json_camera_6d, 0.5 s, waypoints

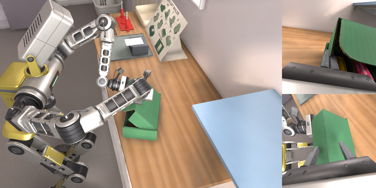R -12 16 1164, -6 18 98, 99 15 4, 66. L 4 -15 1329, 96 24 12, -8 69 -72, 2. Base. Camera 1817, 2 -71 -70
{"right": {"position": [-0.012, 0.016, 1.164], "rotation": [0.136, -0.972, 0.192, 0.989, 0.145, 0.036], "gripper": 0.066}, "left": {"position": [0.004, -0.015, 1.329], "rotation": [0.261, -0.684, -0.682, -0.083, 0.688, -0.721], "gripper": 0.002}, "base": [0.000, 0.000, 0.000]}

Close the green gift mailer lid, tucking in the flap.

{"right": {"position": [-0.003, 0.029, 1.175], "rotation": [-0.015, -0.960, 0.278, 0.979, -0.070, -0.190], "gripper": 0.042}, "left": {"position": [0.004, -0.016, 1.326], "rotation": [0.261, -0.676, -0.689, -0.090, 0.694, -0.715], "gripper": 0.000}, "base": [0.000, 0.000, 0.000]}
